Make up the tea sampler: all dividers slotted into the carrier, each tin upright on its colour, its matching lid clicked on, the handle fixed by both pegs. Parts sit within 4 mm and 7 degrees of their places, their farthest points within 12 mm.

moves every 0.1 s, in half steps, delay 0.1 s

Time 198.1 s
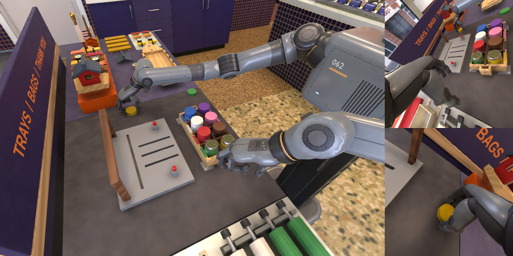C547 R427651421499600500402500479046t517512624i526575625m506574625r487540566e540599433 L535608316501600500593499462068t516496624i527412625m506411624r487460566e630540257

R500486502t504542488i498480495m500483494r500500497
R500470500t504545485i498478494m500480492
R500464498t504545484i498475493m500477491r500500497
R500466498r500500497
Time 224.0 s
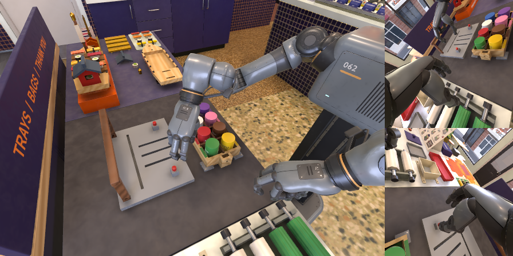C547 R490609335498600497450496414051t517512624i526579624m506581624r487540566e545609422 L554608301501600500598499479068t516496624i527412625m506411624r487460566e658540258

R394484519498536502500t500504500i500498500m500498500r500500499
R394484519498536502500t500501500i500501500m500500501r500500501
R396484519497534503500m500500501
R397486517497536505500m500501500
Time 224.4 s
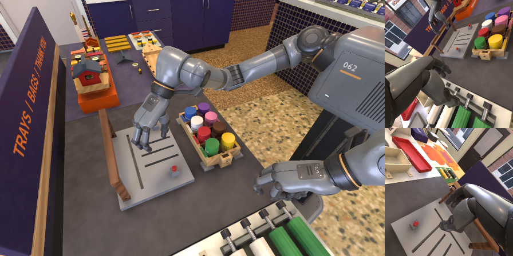C547 R469605338496600496431495428049t517514624i526579624m506580625r487540566e540601417 L554608301501600500598499479068t516496624i527412625m506411624r487460566e658540258

R399488516497538505500
R407492515498536502500
R417496514498536502500
R425502513499530504500
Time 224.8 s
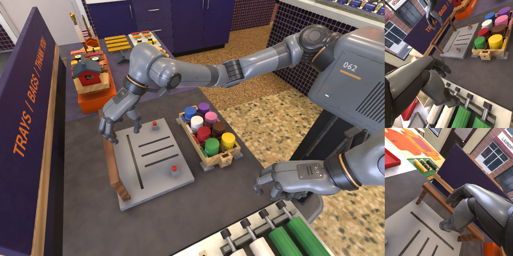C547 R446604342494600496412493452050t517514624i527580624m506580625r487540567e537592408 L554608301501600500598499479068t516496624i527412625m506411624r487460566e658540258

R431508511499522504500
R446516508498512502500
R464522504
R478520503
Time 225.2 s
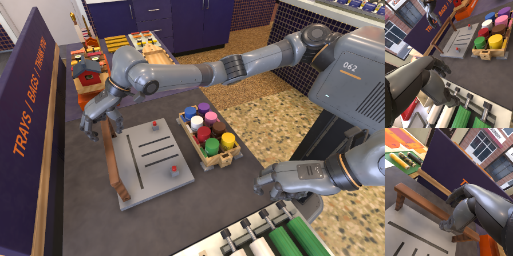C547 R436607344493600496409492459050t517514624i527580624m506580625r487540567e536585401 L554608301501600500598499479068t516496624i527412625m506411624r487460566e658540258

R488512501
hold
hold
hold
hold
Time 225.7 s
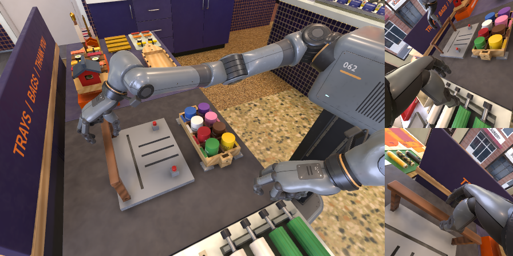C547 R435608344492600496409491459050t517514624i527580624m506580625r487540567e536584400 L554608301501600500598499479068t516496624i527412625m506411624r487460566e658540258

hold
R499514504500502502500t500505500i500495500m500495500
R499530506
R499536504500500502500t500505500m500495500
R498530500t500504500i500495500m500495500
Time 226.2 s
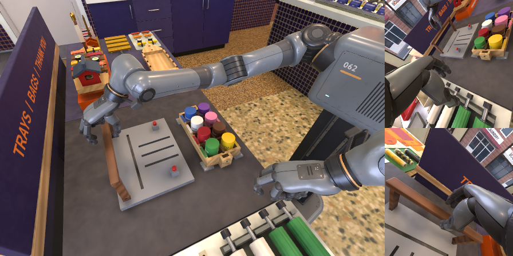C547 R434613345491599496409490459041t517518624i526575624m506576625r487540567e536587401 L554608301501600500598499479068t516496624i527412625m506411624r487460566e658540258

R500518500t500504500m500495500
Rt500504500i500496500m500495500
Rt500504500i500496500m500495500
Rt500505500i500496500m500495500
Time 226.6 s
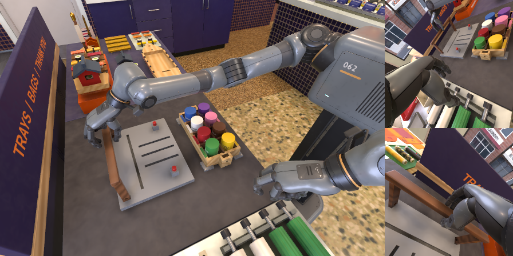C547 R434616345491599496409490459032t517522624i526571624m506571625r487540567e537588402 L554608301501600500598499479068t516496624i527412625m506411624r487460566e658540258

Rt500505500i500496500m500495500
R500500500t500505500i500496500m500495500
Rt500505500i500496500m500495500
Rt500500499i500496500m500499500
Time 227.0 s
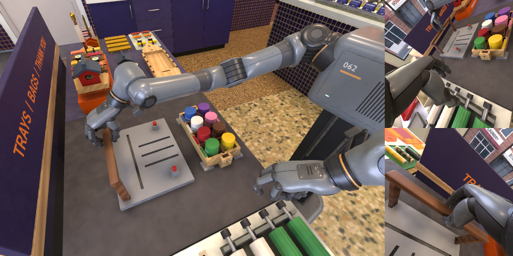C547 R434615345491599496409490459022t517527624i525566625m506565625r487540567e537588402 L554608301501600500598499479068t516496624i527412625m506411624r487460566e658540258

Ri500495500
Rt500503499i500500499m500498499
Rt501516496i500496498m500493497r500500499
Rt503528492i499491497m500488495r500500497
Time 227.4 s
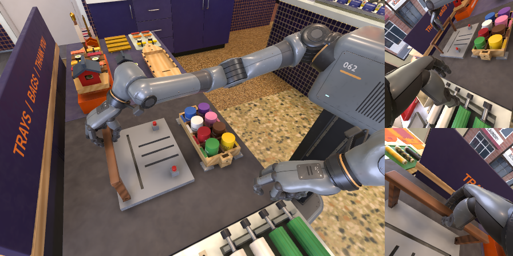C547 R434616345491599496409490459022t517526623i525564624m506564625r487540567e537588402 L554608301501600500598499479068t516496624i527412625m506411624r487460566e658540258

R500496500t504534487i499485495m500484493
R500484500t504531488r500500497
R500470500i499484495m500483493r500500497
R502464500r500500497
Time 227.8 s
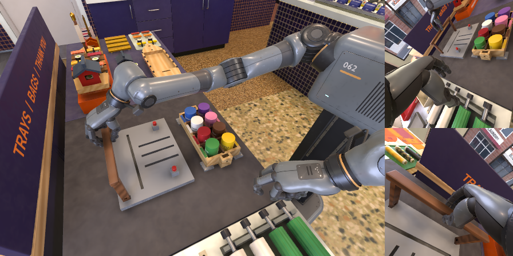C547 R434614345491599496409490459018t516530623i525564624m506564625r487540563e536587401 L554608301501600500598499479068t516496624i527412625m506411624r487460566e658540258

R502464502r500500497
R502476500
Rr500501497
hold
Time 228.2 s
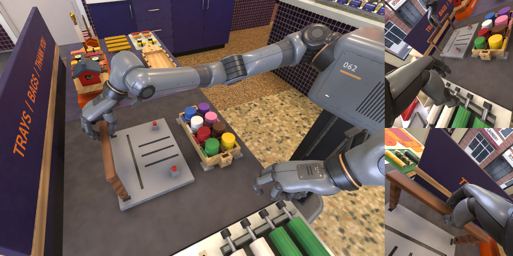C547 R434608345490599496409490459018t516529623i525564624m506564625r487540559e536585401 L554608301501600500598499479068t516496624i527412625m506411624r487460566e658540258

hold
Rm500484492r500501498
hold
R500498502
hold
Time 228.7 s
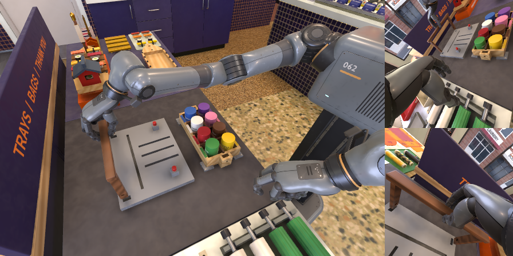C547 R434608345491599496409490459018t516529623i525564624m506563624r487542557e536585401 L554608301501600500598499479068t516496624i527412625m506411624r487460566e658540258

R500498502
R502498502
hold
hold
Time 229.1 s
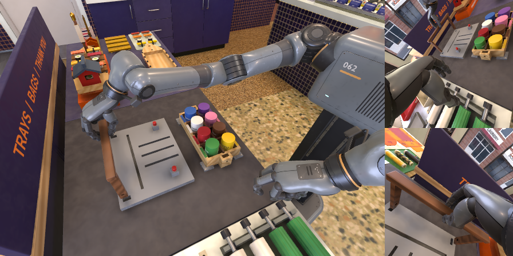C547 R434608345491599496409490459018t516529623i525564624m506563624r487542556e536585401 L554608301501600500598499479068t516496624i527412625m506411624r487460566e658540258

B496500500
B483500500
B469500499
B462500497
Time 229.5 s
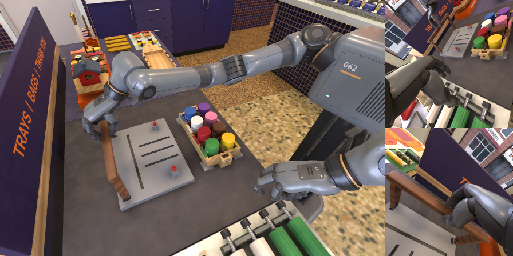C547 R439610346492600497409491459018t516529623i525564624m506563624r487542556e541585405 L558609303502600501598499480068t516496624i527412625m506411624r487460566e665540262

B467500496
B480500496
hold
hold
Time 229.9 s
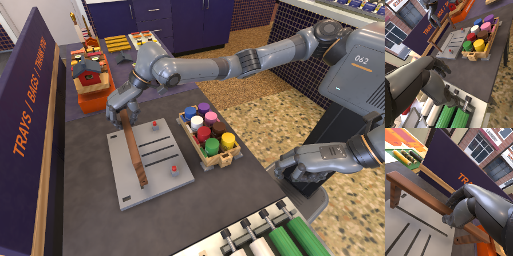C547 R450605357489599496409488460018t516529623i525563624m506563624r487542556e549585412 L570606312499600499598500479068t516496624i527412625m506411624r487460566e671540268

hold
R502498500
hold
hold
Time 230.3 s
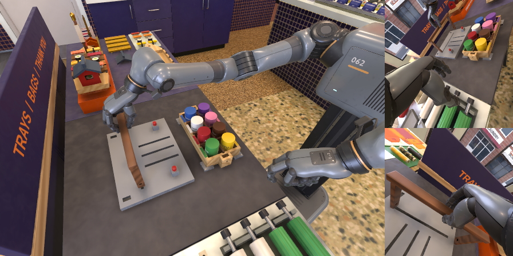C547 R447608355491599496409490460018t516529623i525563624m506563624r487542556e549585411 L567608310501600500598499479068t516496624i527412625m506411624r487460566e671540268

hold
hold
hold
R504492501
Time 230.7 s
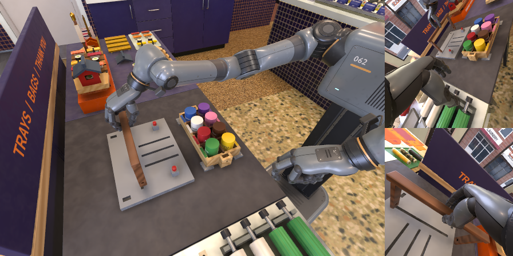C547 R447609354491600496409490459018t516529623i525563624m506563624r487542556e549585411 L567608310501600500598499479068t516496624i527412625m506411624r487460566e671540268

R516466507
R527448510
R552450521
R579460532
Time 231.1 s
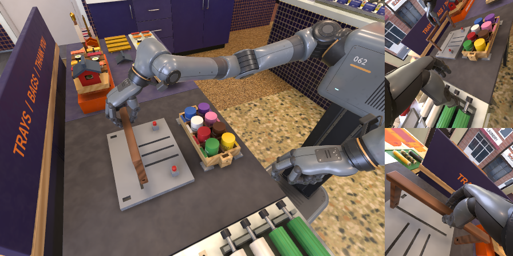C547 R454600356490599496409489459018t516529623i525563624m506563624r487542556e549588416 L567608310501600500598499479068t516496624i527412625m506411624r487460566e671540268

R597474542
R606484542
R608490542
R605492540
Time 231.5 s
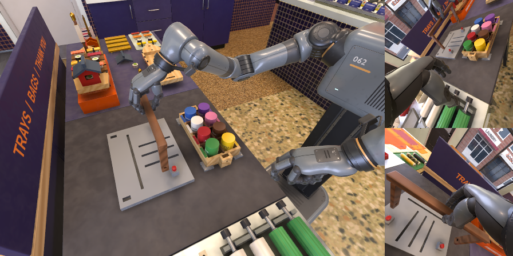C547 R473596364490599495409489460018t516529623i525563624m506563624r487542556e554602432 L567608310501600500598499479068t516496624i527412625m506411624r487460566e671540268

R603492541
R603492541
R603492541501498496500e530530544
R605496538
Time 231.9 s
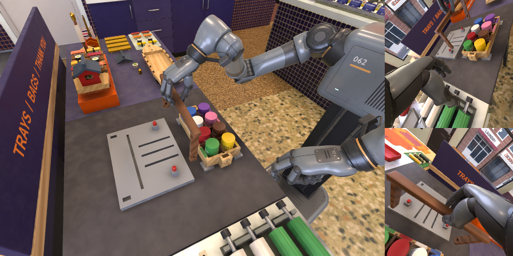C547 R498594374490599495409489459018t517529623i525563624m506563624r487542556e561610442 L567608310501600500598499479068t516496624i527412625m506411624r487460566e671540268

R600508537
R589522533
R558534522
R529538512
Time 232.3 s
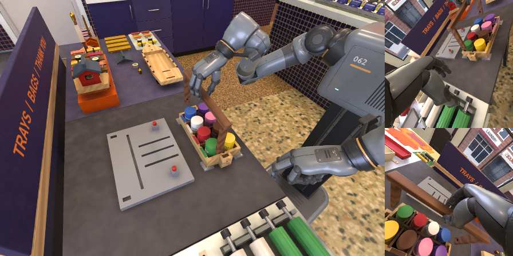C547 R516598381491599495409490459018t517529623i525563624m506563624r487542556e570618450 L567608310501600500598499479068t516496624i527412625m506411624r487460566e671540268

R511530504
R504516501
R502506500
hold
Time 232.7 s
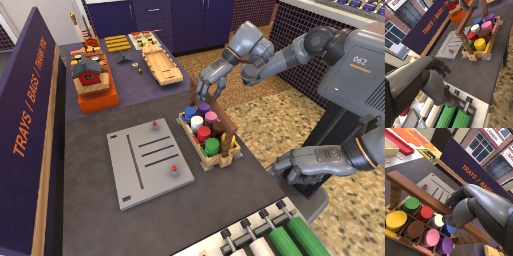C547 R518603382492600495409491459018t517529623i525563624m506563624r487542556e574620452 L567608310501600500598499479068t516496624i527412625m506411624r487460566e671540268

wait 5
R502498500
hold
hold
R500504500500500498500
R500506500497498497500
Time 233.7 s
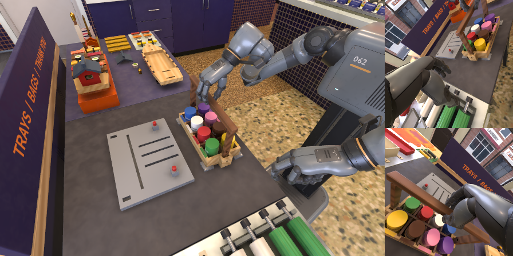C547 R518603382493600495409491459018t517529623i525563624m506563624r487542556e574620452 L567608310501600500598499479068t516496624i527412625m506411624r487460566e671540268

R500504500
hold
hold
hold
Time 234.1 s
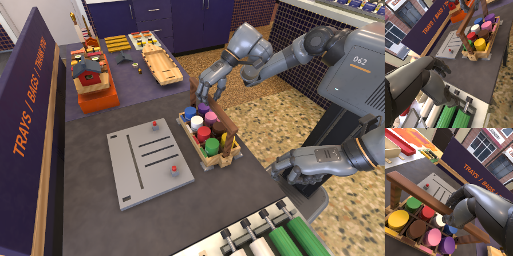C547 R518604382494600494410492458018t517529623i525563624m506563624r487542556e574621452 L567608310501600500598499479068t516496624i527412625m506411624r487460566e671540268

hold
R498500502
R498502502
Rt505531488i499485494r500501500
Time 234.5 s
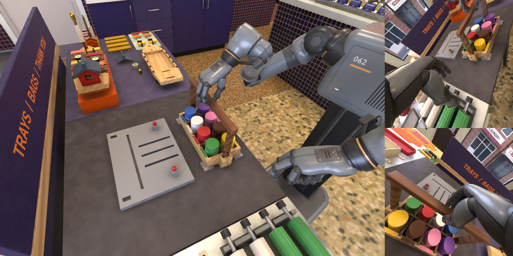C547 R518604382494600494410492458018t517529623i525563624m506563624r487542556e575621452 L567608310501600500598499479068t516496624i527412625m506411624r487460566e671540268

R500502500
R500506500
R500508500
hold
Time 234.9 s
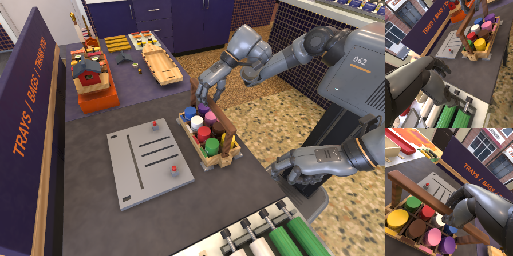C547 R518605382494600494410492458018t517529624i525563624m506563624r486543556e575622452 L567608310501600500598499479068t516496624i527412625m506411624r487460566e671540268

hold
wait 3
R502496500
R500492500
R500490498502498500500
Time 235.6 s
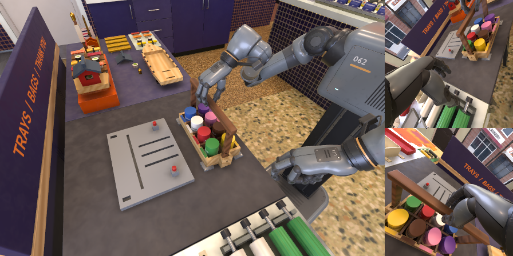C547 R518605382494600494410492458018t517529624i525563624m506563624r486543556e575621452 L567608310501600500598499479068t516496624i527412625m506411624r487460566e671540268

R502492498504496499500
hold
R502498500502500500500
hold
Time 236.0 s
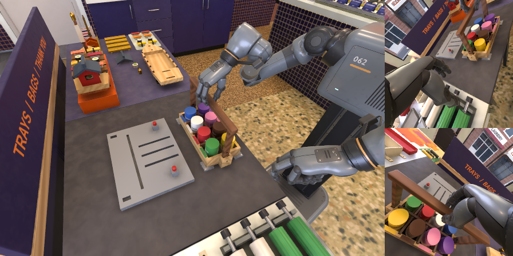C547 R518604382494600496410493456018t517529624i525563624m506563624r486543556e574620452 L567608310501600500598499479068t516496624i527412625m506411624r487460566e671540268

hold
hold
R500500500
R502502500500498500500
hold
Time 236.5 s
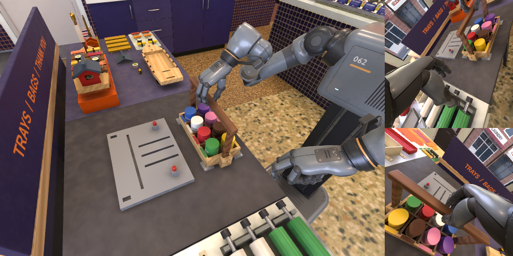C547 R518604382494600496410493456018t517529624i525563624m506563624r486543556e574620452 L567608310501600500598499479068t516496624i527412625m506411624r487460566e671540268

R502502500
R500506500
R500508500
R500506502
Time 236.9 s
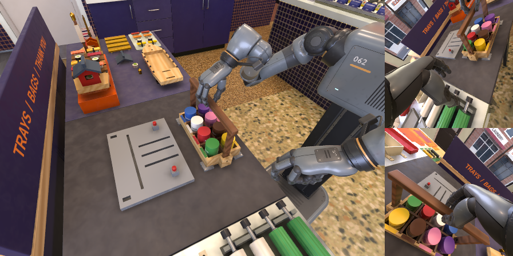C547 R518606382495600496411493456018t517529624i525563624m506563624r486543556e574621452 L567608310501600500598499479068t516496624i527412625m506411624r487460566e671540268

hold
hold
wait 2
R500508500
R500520500498500498500
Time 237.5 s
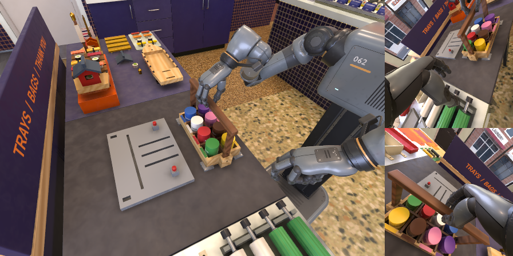C547 R518607382495600496411493456018t517529624i525563624m506563624r486543556e575621453 L567608310501600500598499479068t516496624i527412625m506411624r487460566e671540268

R498526500
R498528500500500500500
R500526498t503531488i499485495
R502524500
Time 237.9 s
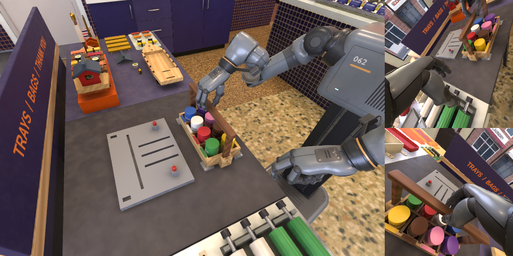C547 R518612382495600495411494456018t517529624i525563624m506563624r486543556e579623454 L567608310501600500598499479068t516496624i527412625m506411624r487460566e671540268

R502512500
hold
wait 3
Rt501516495i499492498m500492497
R500498500t499500500i500499500m500499500
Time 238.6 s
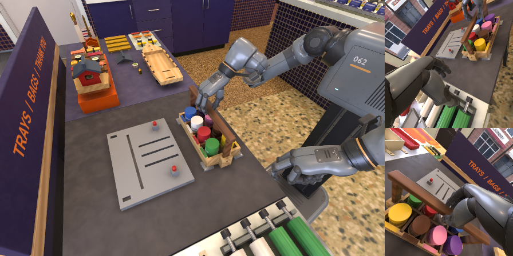C547 R518614382495600495411493456019t517528624i525564624m506563624r486543556e580624455 L567608310501600500598499479068t516496624i527412625m506411624r487460566e671540268

Rt500499500i500501500m500501500
Rt500499500i500502500m500502500
Rt500499500i500502500m500502500
R500496500t500498500i500503500m500503500
R500484500t500492500i501508500m500508500r500499504
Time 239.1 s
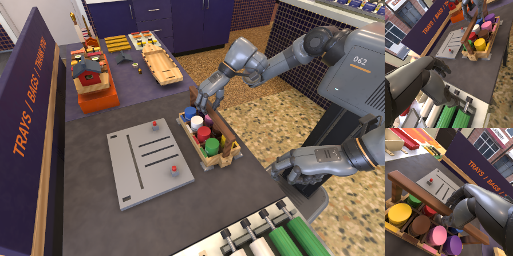C547 R518614382495600495411493456024t517525624i525566624m506566625r486543556e580624455 L567608310501600500598499479068t516496624i527412625m506411624r487460566e671540268

R500472502t500488499i501514500m500513500r500499505
R502460502t500489500m500512500r500499505
R502456500r500499505
R500460498i500502500r500499505
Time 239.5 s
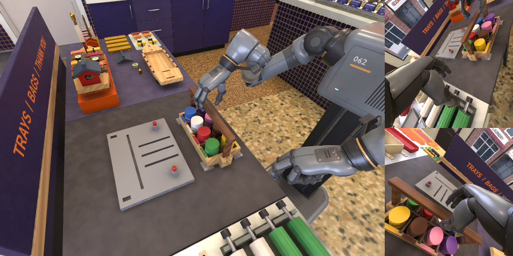C547 R518605382495600495411493456050t517513624i527580625m506579625r487541563e575621452 L567608310501600500598499479068t516496624i527412625m506411624r487460566e671540268

R500466500r500499504
R500480502
Rt500501500
R500500500r500500501
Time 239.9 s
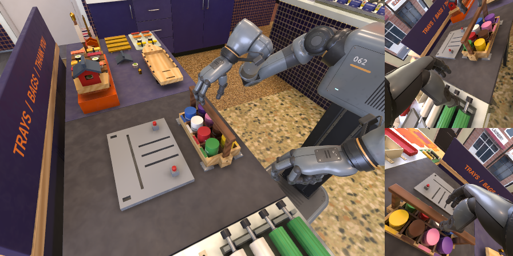C547 R518602382495600495411493456050t517513624i527580625m506580625r487540567e572620451 L567608310501600500598499479068t516496624i527412625m506411624r487460566e671540268

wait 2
Lt500501500i500497500m500505499
Lt501507500i501492501m500521491
Lt500513499i501487500m500540471
Lt500515498i501487498m500538457
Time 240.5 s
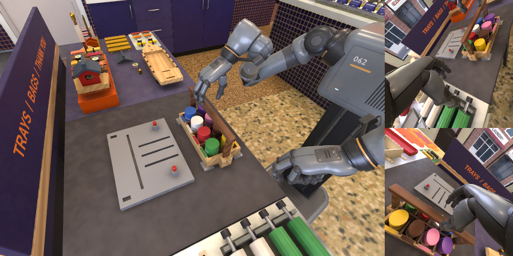C547 R518602382495600495411494456050t517514624i527580625m506580625r487541567e572620451 L567608310501600500598499479067t517502624i528403626m506434614r487460566e671540268

Li501492498m500523461
Lm500507478
Lm500501492
hold
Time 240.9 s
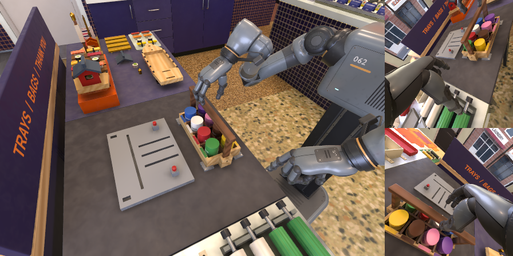C547 R518602382495600495411494456050t517514624i527580625m506580625r487541567e572620451 L567608310501600500598499479071t516513622i529395624m506456575r487460566e671540268

hold
Rt500497500i500504501m500496498
Rt500489501i501512502m500479488
Rt500480500i502519501m500467470
Rt500478498i502520498m500470461
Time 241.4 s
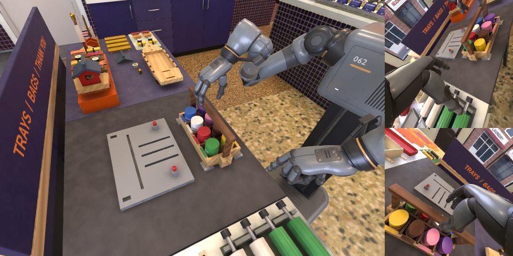C547 R518602382495600495411494456059t516499625i528596626m506553604r487541567e572620451 L567608310501600500598499479071t516513622i529395624m506456575r487460566e671540268

Rt500484497m500484467
Rm500495479
hold
Rm500500495
